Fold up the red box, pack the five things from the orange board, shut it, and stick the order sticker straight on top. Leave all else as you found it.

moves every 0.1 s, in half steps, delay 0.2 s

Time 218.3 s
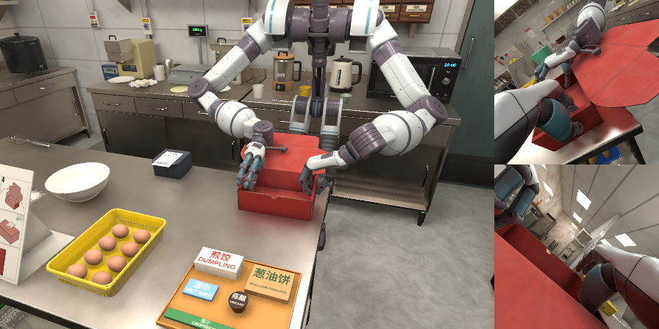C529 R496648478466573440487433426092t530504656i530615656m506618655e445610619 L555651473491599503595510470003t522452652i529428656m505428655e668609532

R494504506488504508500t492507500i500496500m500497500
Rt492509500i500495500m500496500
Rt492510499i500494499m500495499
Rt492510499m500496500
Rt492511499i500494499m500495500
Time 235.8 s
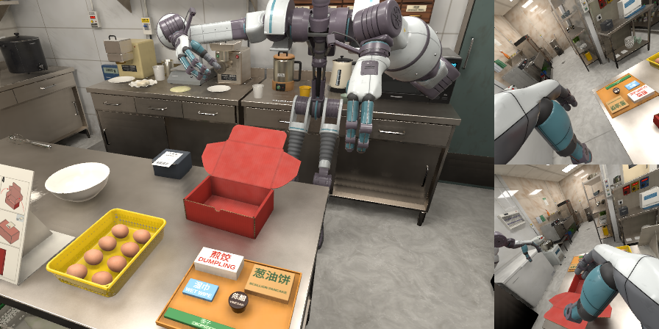C529 R467559526577559476469503405072t522512653i530605654m505604655e415552675 L560574416500600500527500596098t521501654i530383655m506383655e650566506

B553475485
B557473484
B555473485
B550476486
B541480489
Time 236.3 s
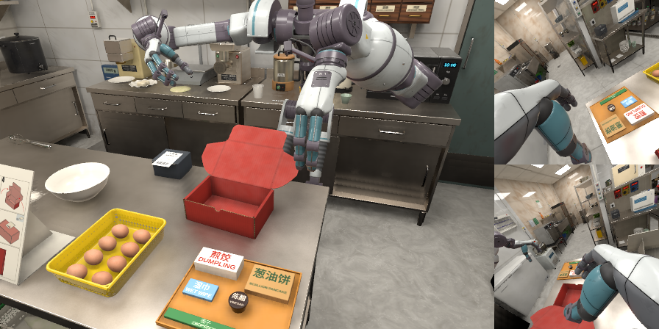C529 R440560511576559472464503407072t522512653i530605654m505604655e399552665 L527575397500600500532500595098t521501654i530383655m506383655e626566486

B530486492
B516493496
hold
hold
hold
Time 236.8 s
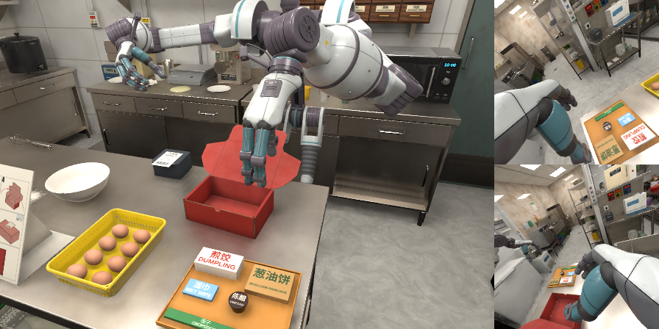C529 R422561503576558470461503408072t522512653i530605654m505604655e384552657 L506575386501600501535499594098t521501654i530383655m506383655e605566470

hold
hold
hold
hold
hold
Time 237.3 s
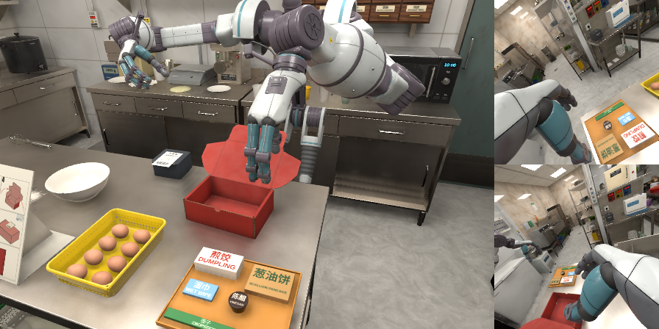C529 R424560504575559470461503408072t522512653i530605654m505604655e385552657 L507575387500600500535500594098t521501654i530383655m506383655e605566470

L503496503
hold
L497504499
R497512497e499512498 L497516499e494520501
R499526498502500499500e498528496 L499530498502500499500e488544498
